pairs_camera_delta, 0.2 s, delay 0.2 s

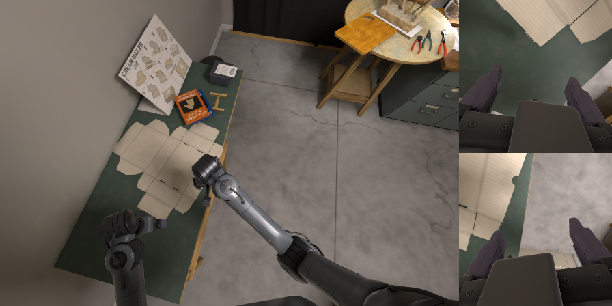R -69 125 749, 0 37 93, 99 -13 5, 94. L -299 276 702, 0 37 93, 99 -13 5, 94. Base. Head -8 68. Camera 884, 0 -37 -93

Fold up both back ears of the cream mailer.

R: position x=+0 y=+0 z=+0 rotation rx=+0.0 ry=-0.1 rz=+0.0 | L: position x=+0 y=+0 z=+0 rotation rx=-0.1 ry=-0.1 rz=+0.0 | base forward=+65 left=-46 turn_left=+14.0
